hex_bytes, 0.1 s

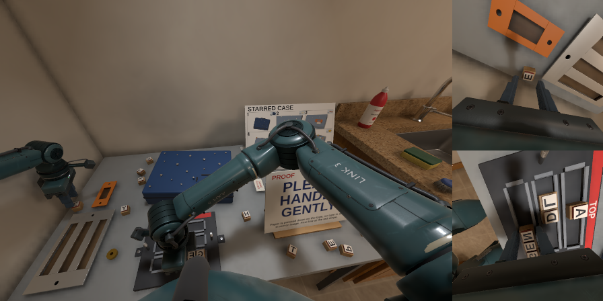R -120 515 161, 0 100 0, -15 0 99, 35. L -556 493 337, -17 98 -8, 42 0 -91, 38. Base. Camera 549, 0 62 78, 100 0 0

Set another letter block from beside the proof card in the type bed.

7527F8772801802854AF4800800800800800800A89800800800
